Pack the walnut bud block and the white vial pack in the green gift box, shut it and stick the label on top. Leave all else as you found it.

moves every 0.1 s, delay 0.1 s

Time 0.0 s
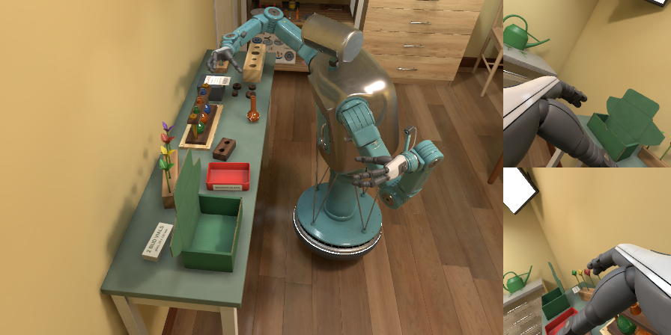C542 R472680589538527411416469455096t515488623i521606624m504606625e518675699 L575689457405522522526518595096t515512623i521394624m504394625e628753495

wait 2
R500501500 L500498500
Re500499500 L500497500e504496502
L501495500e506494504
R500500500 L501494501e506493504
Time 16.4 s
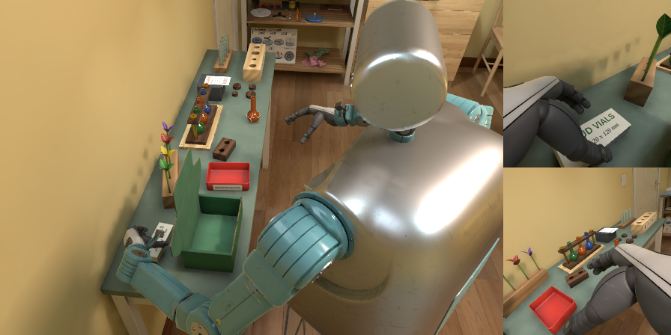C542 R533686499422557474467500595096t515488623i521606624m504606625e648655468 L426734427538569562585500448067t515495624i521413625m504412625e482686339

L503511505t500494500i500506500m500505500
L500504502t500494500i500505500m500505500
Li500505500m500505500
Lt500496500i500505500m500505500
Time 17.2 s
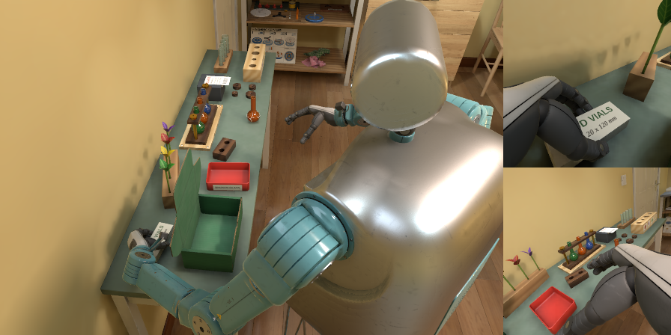C542 R533686499422557474467500595096t515488623i521606624m504606625e648655468 L426737428537569562586500448050t515487624i521422626m505423625e483686342

Lm499505500
L500502499m500505500
Lm500505500
Lt500496500i500502500m500501500
L501502500t500491500i500504500m500502499
Lt500487499i500507499m500503499
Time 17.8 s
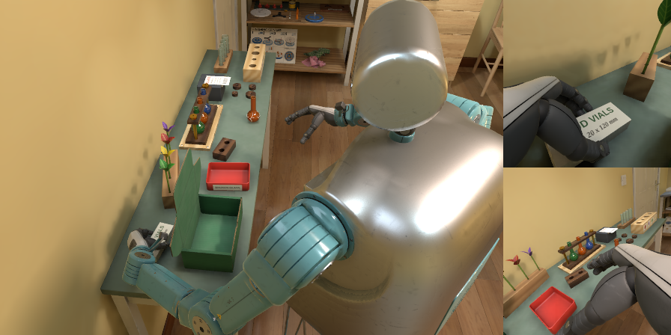C542 R533686499422557474467500595096t515488623i521606624m504606625e648655468 L426737428537569562586500448049t515488624i521422625m505427626e483686342

hold
Lt500489499i500507499m499506499
hold
hold
L499493497
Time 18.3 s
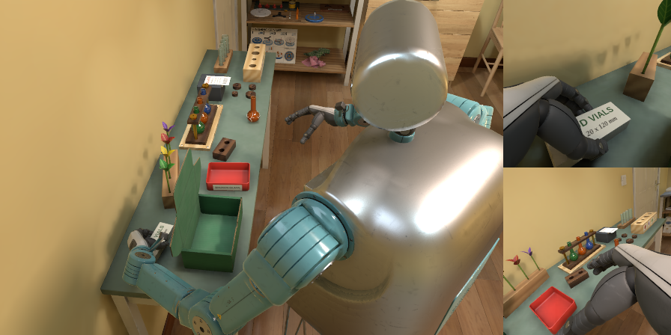C542 R533686499422557474467500595096t515488623i521606624m504606625e648655468 L426737428537569562586500448045t515485624i521424625m505426625e483686342

L498483494
L493470490
L491465483
L495471472501500500500t501488498i500507499m501506498
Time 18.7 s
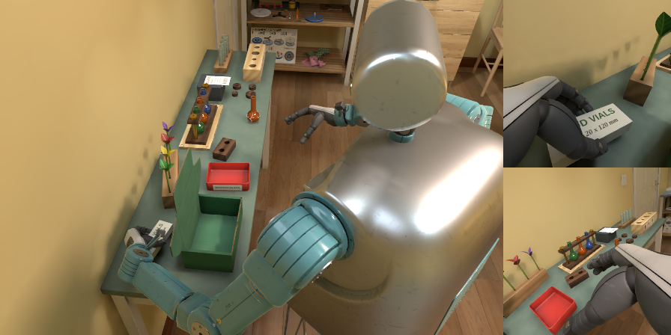C542 R533686499422557473467500595096t515488623i521606624m504606625e648655468 L425731426537570561586500448044t515485625i521425625m504427626e482687338

L501480462
L506490455
L508496454
L507500462
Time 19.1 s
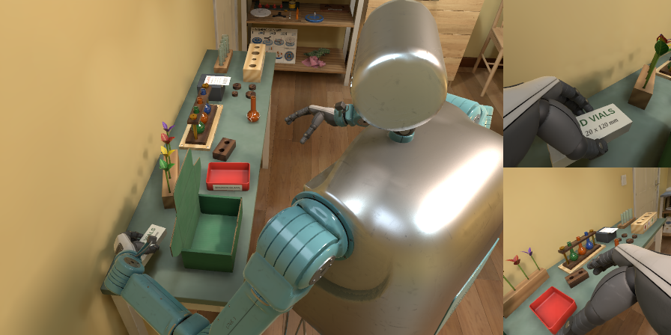C542 R533686499422557473467500595096t515488623i521606624m504606625e648655468 L425722411537569562586500449044t515485624i521425625m504427625e485687324

L505500474
L503500487499500500500
hold
hold
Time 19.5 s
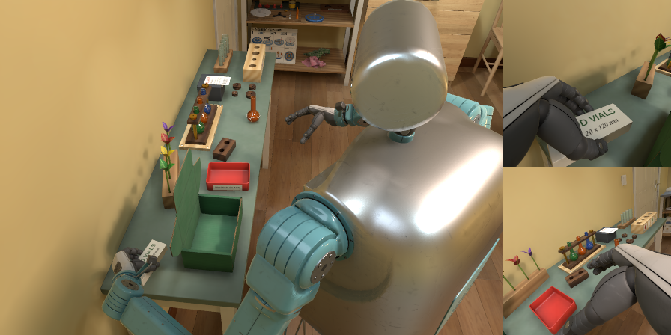C542 R533686499422557473467500595096t515488623i521606624m504606625e648655468 L428721399537569562586500449044t515485624i521425625m504427625e489686314

hold
B500498503
B501494511
B502487523
B503480535
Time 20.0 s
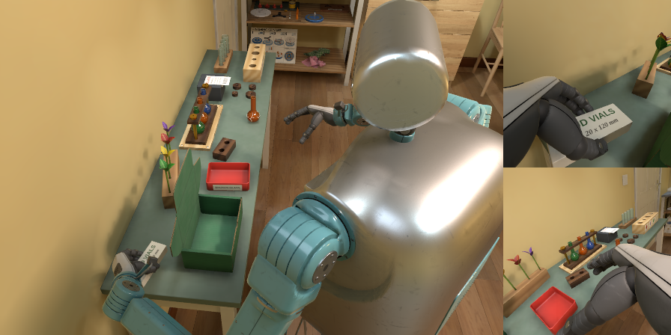C542 R532685499423557473467500594096t515488623i521606624m504606625e647655470 L428722398536570562586500449044t515485624i521425625m504427625e490686313

B504474546
B506470556
B507466563
B507462568
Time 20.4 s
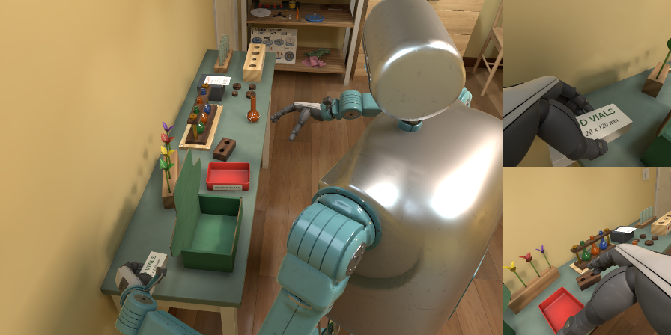C542 R520685502427557462453500589096t515488623i521606624m504606625e639655489 L432721387527570566593500462044t515485624i522425625m504427625e505686313

Lt502488499i499506499m500506499 B508460572
B508459574
B508460574
B508461571
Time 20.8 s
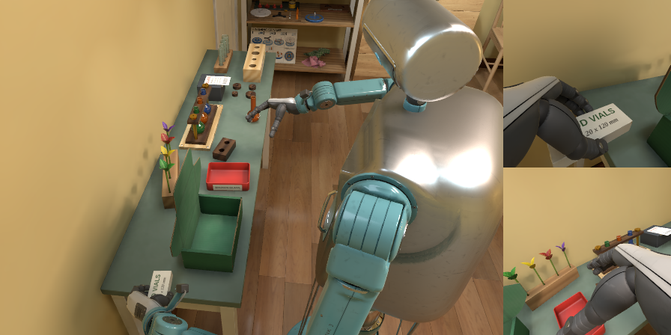C542 R504685504436557449437500578096t515488623i521606624m504606625e620655518 L440721375514570570598500481044t515485624i521425625m504427626e529686316

B507464567
B506467560
B506471552
B505477543
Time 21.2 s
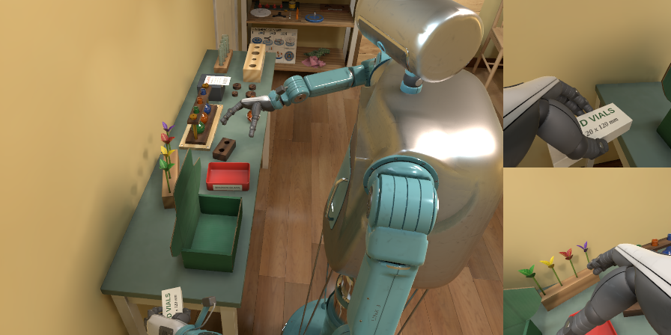C542 R484686502450557435420500561096t515488623i521606624m504606625e597655540 L452721361496570572600500505043t516485624i521425625m504428626e550686323

B503483532
B501489520
B500495508
hold
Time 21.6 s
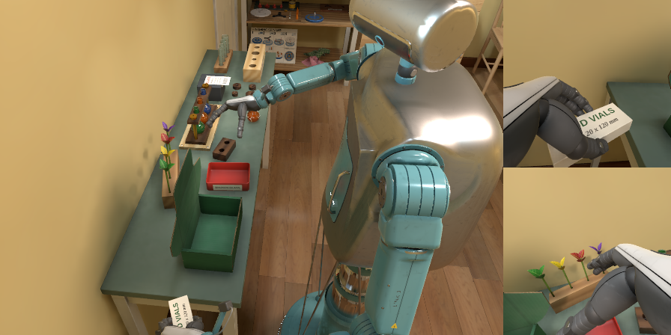C542 R475686500457557430415500552096t515488623i521606624m504606625e584655549 L458722356489570571599500515043t516485624i521425625m504428626e560686329

hold
hold
hold
Lt500488498
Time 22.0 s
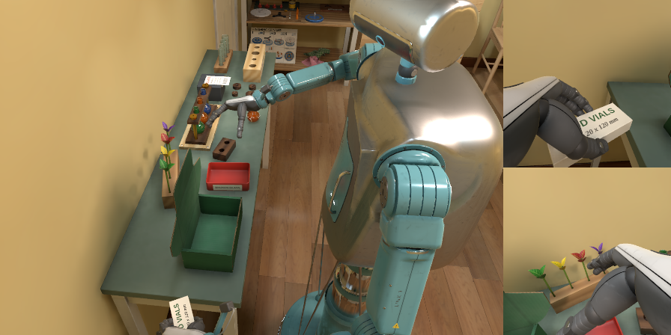C542 R475686499457557430414500552096t515488623i521606624m504606625e584655549 L459722356489570571599500515043t516485624i521425625m504428626e560686329

hold
hold
R499507509502499499500t500505501i500495501m500495500
R497515519504498497500t500510501i500490501m500489500
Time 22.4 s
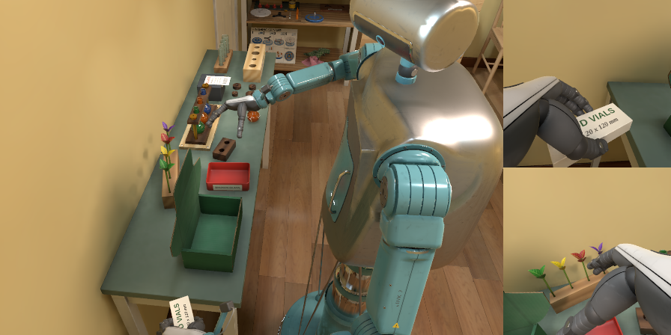C542 R475686499457557430414500552096t515488623i521606624m504606625e584655549 L459722356489570571599500515043t516485624i521425625m504428626e560686329

R495524530507497496500t500511501i500488501m500488500
R494530538508496495500t500511500i500489500m500488500
R495532542509496495500t500511501i500494501m500497500
R496531543509496495500t500501500i500499500m500499500
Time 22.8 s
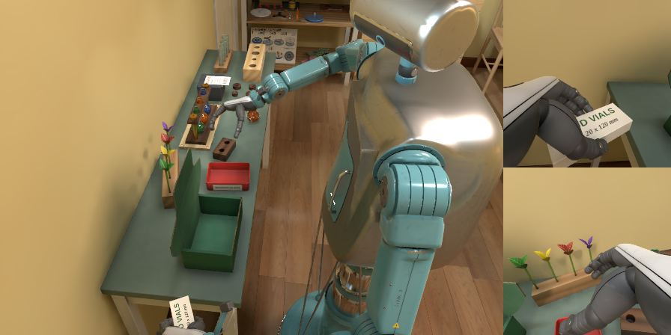C542 R474695511464565434412500548078t515500624i521593626m504594625e579647553 L459722356489570571599500515043t516485624i521425625m504428626e560686329

R498528539508496496500t500506500i500497500m500498500
R499524536507496497500t501519499i500488500m500492500e490501499
R500524534507495496500t500500499i500499500m500497500e494514495
R501527537508494496500t500495500e495523491 Lt499488498
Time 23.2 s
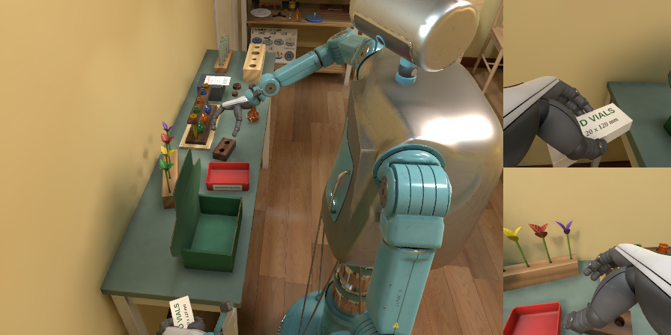C542 R472707528471575440410500543064t515509625i521587626m504590625e573642554 L459722356489570571599500515043t516485624i521425625m504428626e560686329

R500527538508494497500i500506499e492524489
R501523531506495498500
R501515521505497498500
R501508510
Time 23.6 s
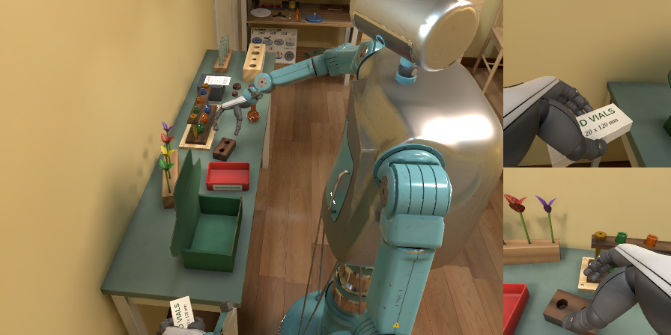C542 R473717542479581445407500536069t515505625i521589626m504589625e570652550 L459722356489570571599500515043t514485624i521425625m504427626e560686329

hold
R500500500
hold
R500502499
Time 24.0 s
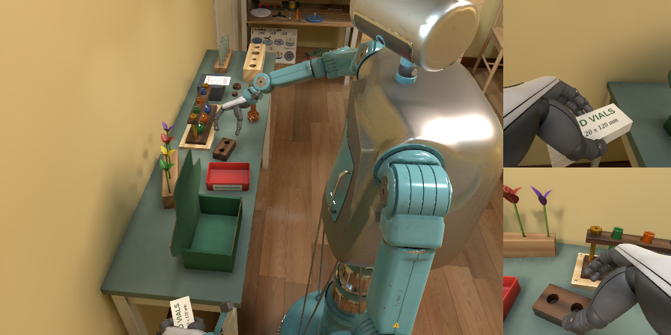C542 R473720546481583447406500534070t515505625i521589625m504589625e569653549 L459722356489570571599500515043t514485624i521425625m504427626e560686329

R499508496 Lt501488499m500506498
R497515492500499500500
R496520490
R496522489
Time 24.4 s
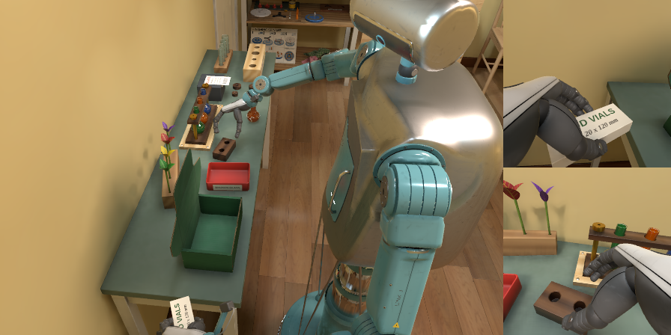C542 R473723545481583447406500534070t515505625i521589625m504589625e568655548 L459722356489570571599500515044t514485624i521425625m504428626e560686329

R497521490
R497519492t500502500i500495500m500496500
R497516493t500503500i500494500m500495500
R498512494t500504500i500494500m500495500
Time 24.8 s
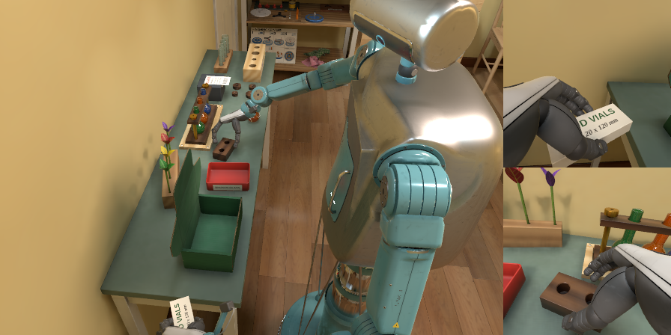C542 R471733540481583447406500534069t515505625i521588625m504588625e565661543 L459722356489570571599500515044t514485624i521425625m504428626e560686329

R499506497i500494500m500495500
Rt500503500i500495500m500495500
Rt500503500i500495500m500495500
Rt500503500i500501500m500495500
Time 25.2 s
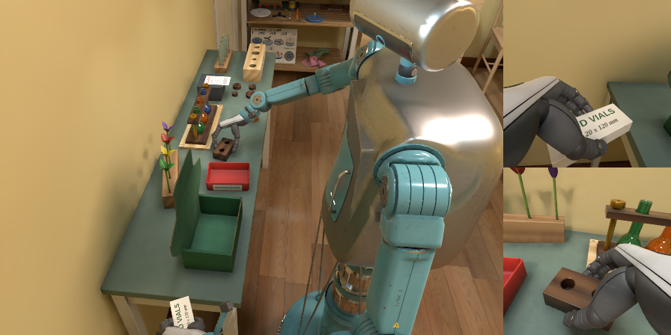C542 R471736539481583447406500534058t515508625i521581625m504582625e564664541 L459722356489570571599500515044t514485624i521425625m504428626e560686329

R500501500t500504500m500495500
Rt500499500m500495500
Rt500504500i500496500m500499500
Rt500510499i500491499m500498499
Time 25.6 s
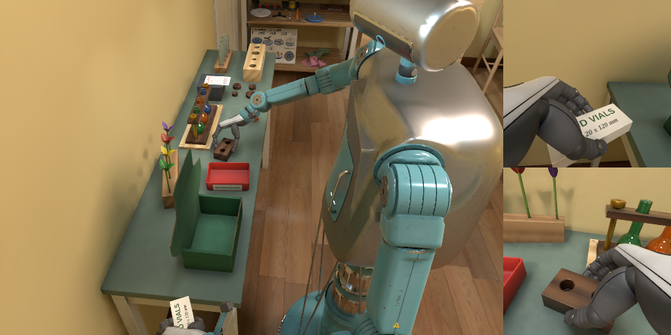C542 R471736539481583447406500534054t516510625i521581625m504578626e564664541 L459722356489570571599500515044t514485624i521425625m504428626e560686329

Rt500518498i500488499m500497499
Rt500516498m500495498
Rt500517498i500489499m500493499
Rm500492499 Lt502488499
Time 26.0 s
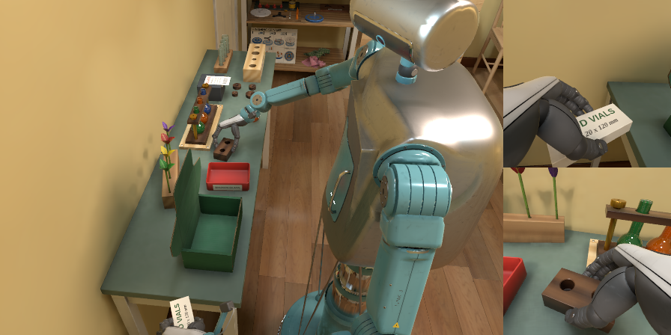C542 R471736539481583447406500534050t515512624i521577625m504578625e564664541 L459722356489570571599500515044t514485624i521425625m504428626e560686329

Rt501516498
hold
R500498501
R501490503
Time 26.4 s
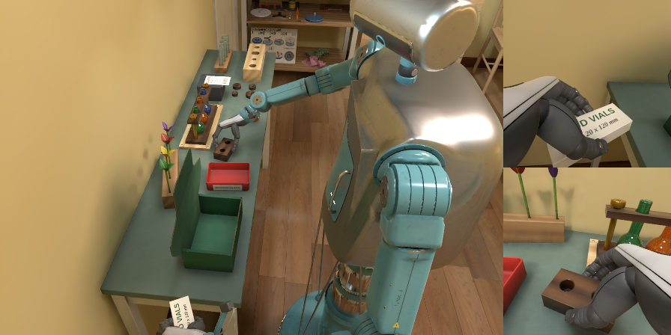C542 R471736539481583447406500534050t515512624i522577625m504577626e564664541 L459722356489570571599500515044t515485624i521425625m504428626e560686329

R503479506
R505468512
R506463508499499500500
R506468488498497500500
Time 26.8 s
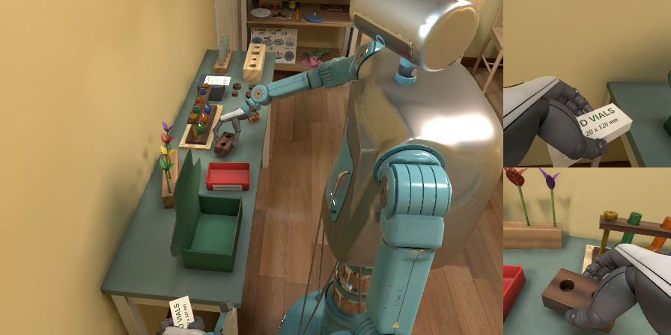C542 R472728541481583448406500534050t515512624i521577625m504577626e567658546 L459722356489570571599500515044t516485624i521425625m504428626e560686329

R505477466498495500500e508479512
R504485453498493500500e502484508
R502488449497493500500
R502490448497494500500
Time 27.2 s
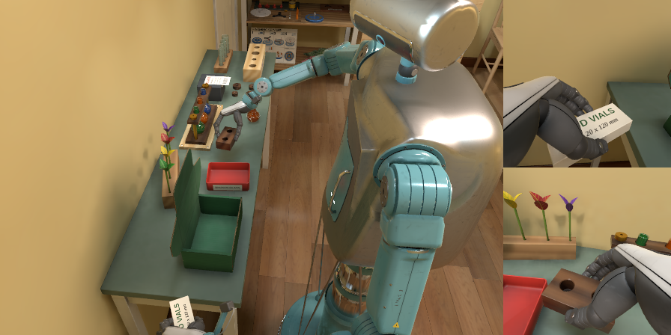C542 R474717530485582445404501527050t515512624i521577625m504577626e570649551 L459722356489570571599500515044t516485624i521425625m504428626e560686329

R503490448498494500500
R504490448498494500500
R504490448498495500500
R504491447499496500500
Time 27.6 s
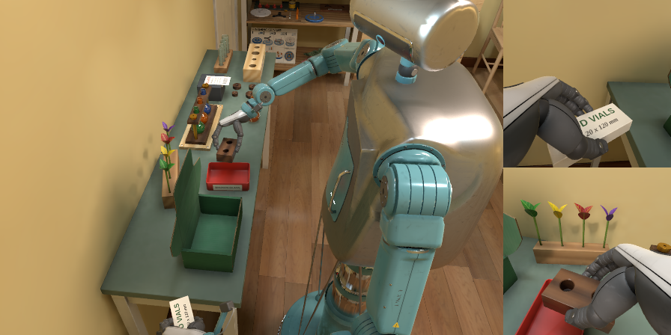C542 R476713508490580441402501518050t515512624i521577625m504577626e569648551 L459722356489570571599500515044t516485624i521425625m504428626e560686329

R504491447500496500500
R504491448500496500500
R504492448500496500500 Lt500488498
R503493447500496501500
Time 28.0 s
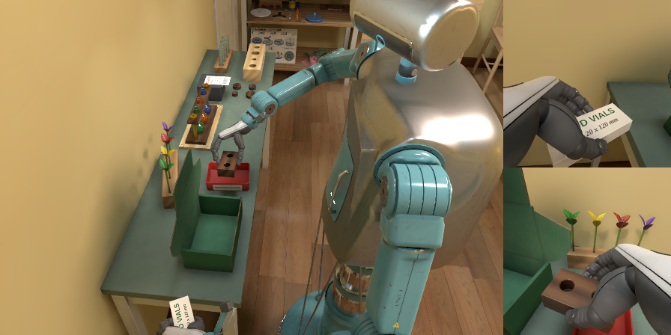C542 R478709485494580440401502512050t515512624i521577625m504577626e566656547 L459722356489570571599500515044t516485624i521425625m504428626e560686329

R502495447500497501500
R499496447501497501500
R497498447
R495500447501498500500e476524466
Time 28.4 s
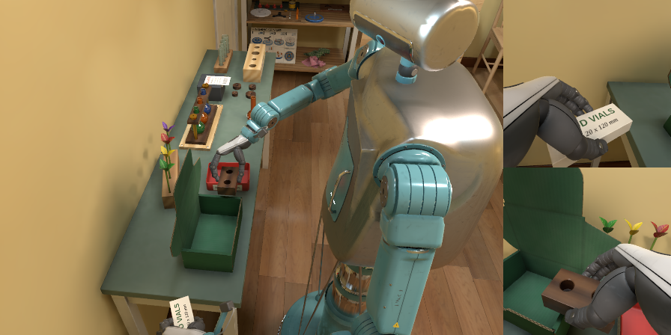C542 R479707465496580440400501508050t515512624i521577625m504577626e561668537 L459722356489570571599500515043t515485624i521425625m504428626e560686329

R493503448502497500500
R489506450502497500500
R488507454502498500500
R490506464502499500500
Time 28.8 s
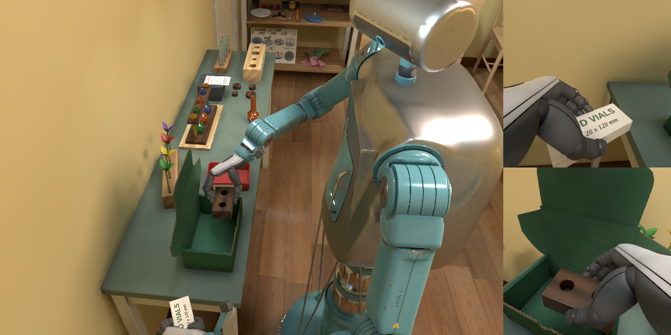C542 R476709440498582442400500504050t515512624i521577625m504577626e551677521 L459722356489570571599500515043t515485624i521425625m504428626e560686329

R493504476
R497502489
hold
hold
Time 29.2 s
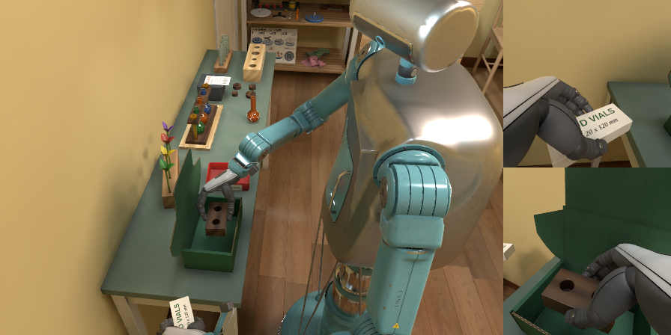C542 R473711429499583444400500503050t515512624i521577625m504577626e546680511 L459722356489570571599500515043t515485624i521425625m504428626e560686329

R499509502501500500500t502517498i499490498m500493498
R497519503
R497526502501501500500
R498530502
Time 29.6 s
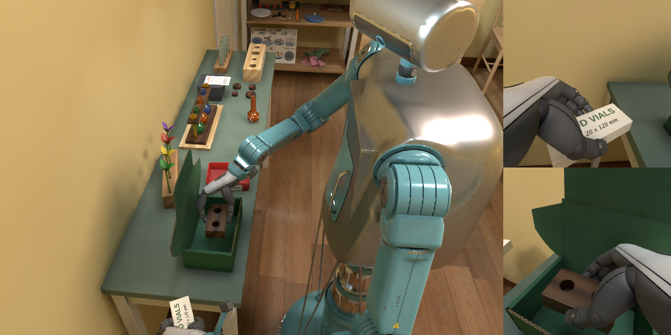C542 R472715429499583445400501503050t516512624i521577625m504577625e546681510 L459722356489570571599500515043t515485624i521425625m504428626e560686329

R499532502e504504495
R500531501e503503495
R499526500
R500521500
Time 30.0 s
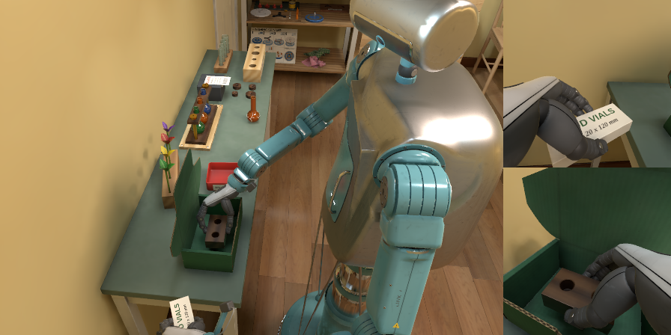C542 R472728430498584445400500504050t516512625i521577625m504577625e548683508 L459722356489570571599500515043t515485624i521425625m504428626e560686329

R500516501
R500512500t500513499i500492499m500495499
R500506500t500504500i500497500m500498500
Rt500499500i500501500m500501500
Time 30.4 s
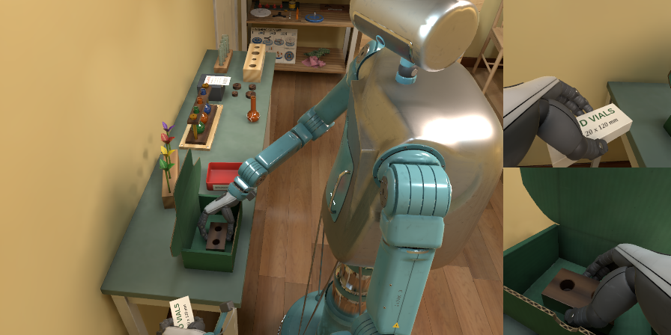C542 R471735430498584445400500504050t516512625i521576625m504577625e549684506 L459722356489570571599500515043t515485624i521425625m504428626e560686329

Rt500499500i500502500m500502500 Lt499488499i501505500m500506498
Rt500499500i500502500m500502500
Rt500498500i500502500m500503500
Rt500495500i500507500m500507500
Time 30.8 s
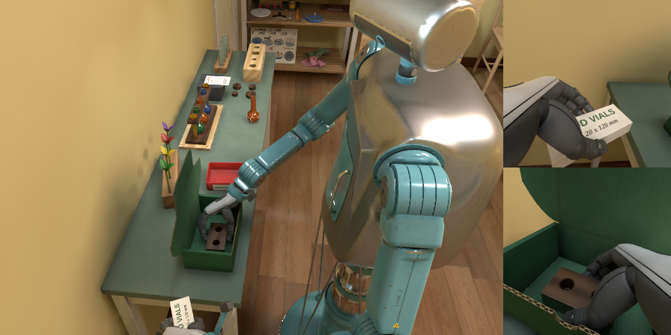C542 R472736430498584445400500504055t516509625i521579625m504579626e549684506 L459722356489570571599500515044t514485624i522425626m504427626e560686329

Rt499494500i500508500m500509500
Rt499497500
Rt499500500m500503500
hold
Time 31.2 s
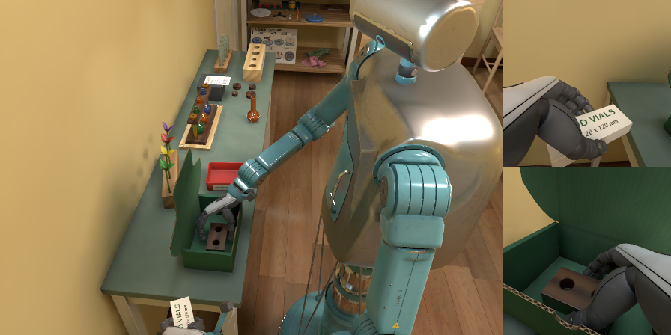C542 R472736430498584445400500504067t515505625i521587625m504588626e549684505 L459722356489570571599500515044t514485624i522425626m504427626e560686329

Ri500501500 Lt502488498
hold
hold
R500489500 L503495510500502500500
R500477500 L507490522501504501500
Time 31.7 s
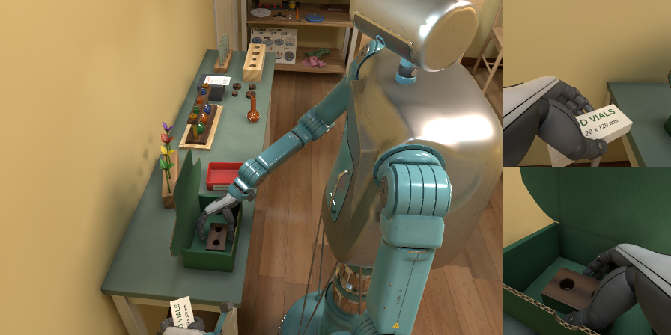C542 R472736430498584445400500504067t515506625i521587625m504588626e549684505 L459722356489570571599500515043t515485624i522425626m504427626e560686329

R501466500 L512485534501506501500
R503458501t500502500i500497500m500497500 L515482543501507501500
R504452503499499502500t500504500i500495500m500495500e495490517 L516481547501508501500
R506449507498498505500 L516482549501509501500
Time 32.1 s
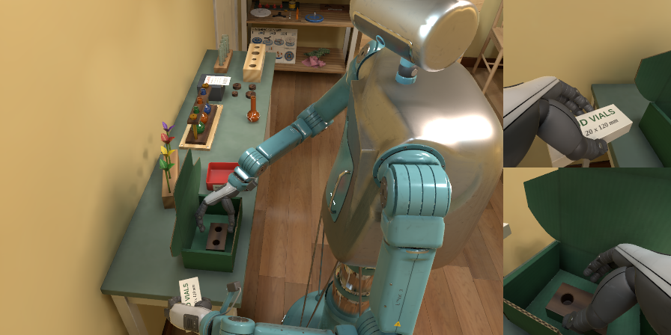C542 R472722430498584445400500504066t515506625i521587625m504587626e548682509 L463716369494569572600501508043t515485624i522425626m504427626e562687331

R509451514497496510500t500504500 L516484550501509501500
R510453521496494513500t500501500i500498500 L516486550500508501500
R510458526495493515500t500506500i500495500m500497500 L514488551499508501500
R509465530494492516500t500500499i500499500m500499500 L513491552499509501500i499506499
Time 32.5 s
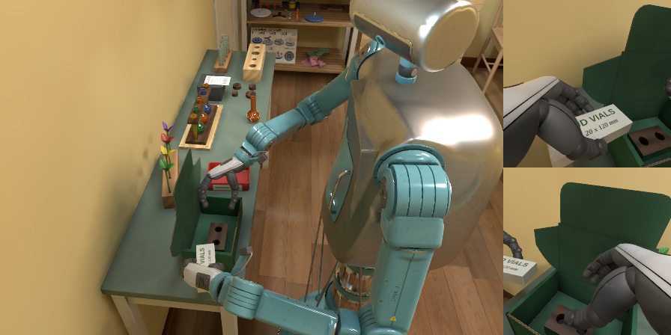C542 R475701436490581442401487499058t515510625i521582625m504583626e550677520 L470709390502569573600503495043t515485624i522425626m504427626e563690337

R506474534495491515500t500506500i500496500m500498500 L510496553499509500500e490507527
R502480537495491515500t500499500i500503500m500501500 L506501553498508500500
R496485539495490515500 L501506554498508500500e481503524
R490489539495490515500i500503500 L498509550498507500500e474498511
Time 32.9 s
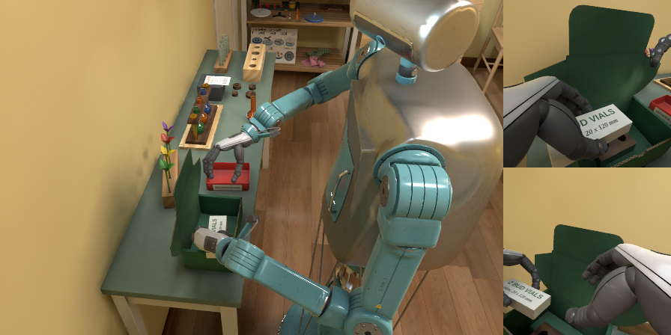C542 R477688450480572434407465489052t516514624i521579625m504581626e559667537 L475707413510571570598503483043t515485624i521425626m504428625e559692348

R483491535494491513500 L497509537498505500500e476496503
R479491531494492511500e474449516 L496508523499503500500e483497503
R476492527495491511500e471462504 L497505514500502500500
R473494519495488511500e467478493 L499502507
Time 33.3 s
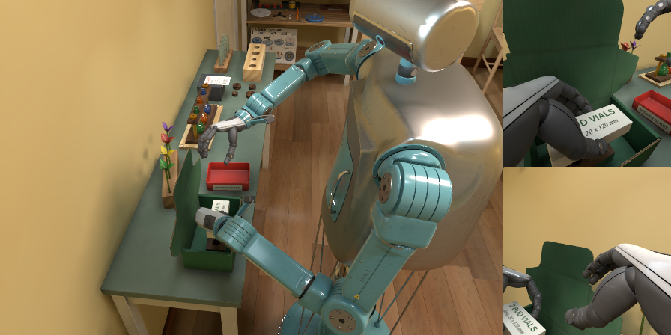C542 R470683464476562426418446481055t515512625i521582625m504582626e554646548 L474711429516573567597502475043t515485624i521425626m504428625e549691351

R472495510496487510500e465491485
R475497500497488508500
R482499496498491505500
R492500497
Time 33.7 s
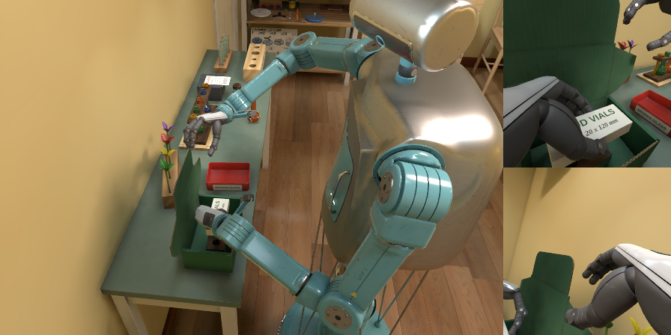C542 R459681469481554418431433471055t515512625i521582625m504582626e540640543 L473712431516572567596502474043t515485624i521425626m504428625e548691352

R498500499499499501500
hold
R500500500
hold
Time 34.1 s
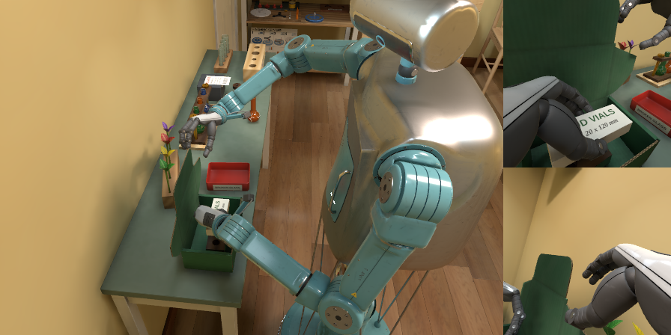C542 R457681468484553417434431470055t515512625i521582625m504582626e537641540 L473712431516572567596502474043t515485624i521425626m504428625e548691352

L500504501
L499512504501500501500
L499520505502500501500e497498495
L499526504e496497492
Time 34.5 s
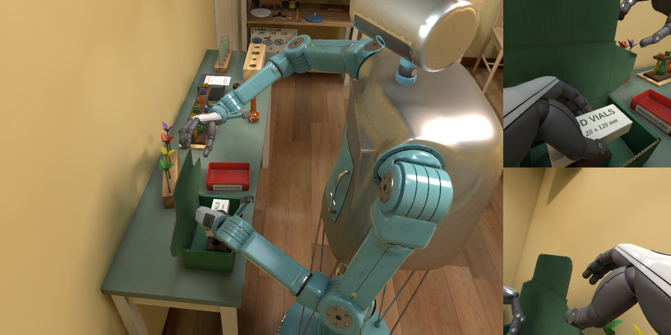C542 R457681468483553417434431470055t515512625i521582625m504582626e537641541 L473714432516572567596503474043t515485624i521425626m504428625e548691353

L498527501501500500500
L499523501501500500500
L499518500
L500514500
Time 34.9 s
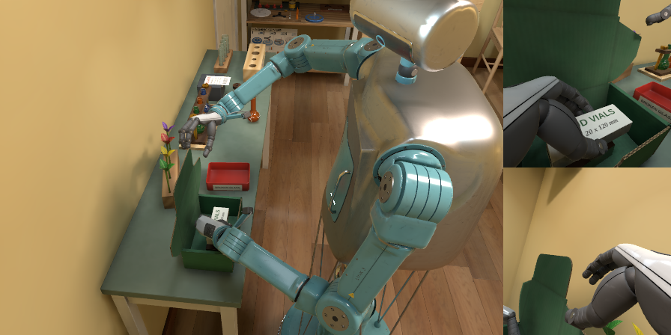C542 R457681468483553417434431470055t515512625i521582625m504582626e537641541 L473724433516571569596504474043t515485624i521425626m504428625e547691351

L500511500
L500511500
L500509500
hold
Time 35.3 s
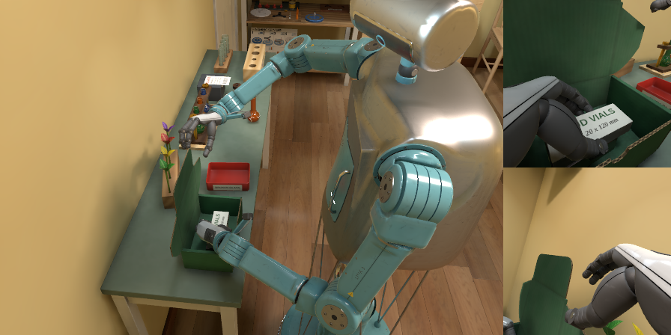C542 R457681468483553417434431470055t515512625i521582625m504582626e537641541 L472729433515570569596505474043t516485624i521425625m504428625e547691351

hold
R497501489501499502500
R495501477501498504500
R493501467501496506500
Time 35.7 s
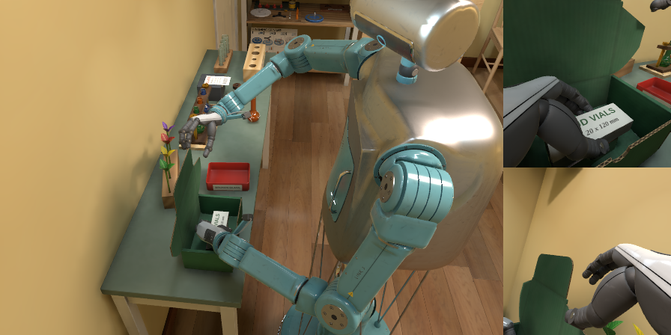C542 R457681467483553417435431469055t515512625i521582625m504582626e536641540 L472729433515570569596505474043t517485624i521426625m504429625e547690351

R493502465502495507500
R493502469502494510500
R495501476503493512500 Lt498488499m500504499
R497501486503492514500
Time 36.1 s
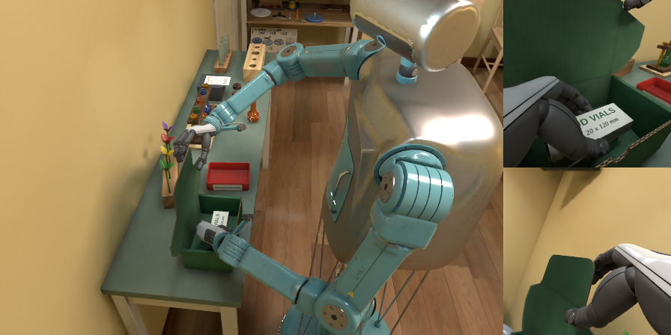C542 R455681453483553417445425463055t515512625i521582625m504582626e530645532 L472729433515570569596505474043t517485624i521426625m504429625e547691351

R500501494503492516500t500499500m500501500
R502502498504492517500
R503502500505492517500i500501500
R504501500505492517500t499499500 Lt497488498
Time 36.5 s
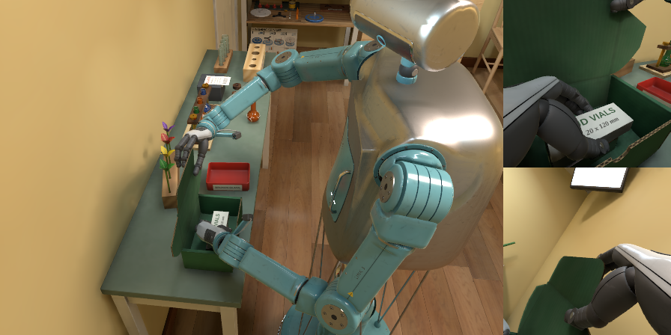C542 R455682449481553417469417454056t516511625i521582625m504583626e526647527 L472730433515570569596505474043t517485624i521426625m505428624e547691351

R505502501505492517500t497497500i500502500m500502500
R506503501505492517500i501502500
R505504502505493517500t495495499i501502500m500502499
R505505502505493517500t493493499i501502500m500502499
